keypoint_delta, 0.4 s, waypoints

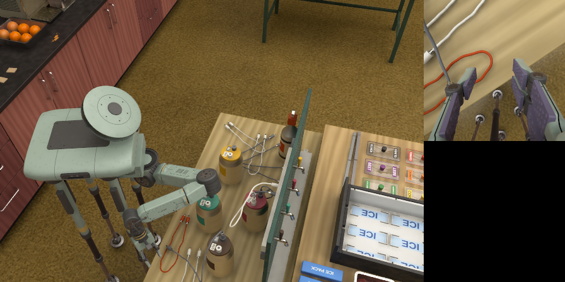R -332 1715 841, 25 94 -25, -80 6 -59, 50. Base. Camera 1822, -3 75 67, 100 4 0

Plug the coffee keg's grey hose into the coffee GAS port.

R496513498487507502493498494 B501500500
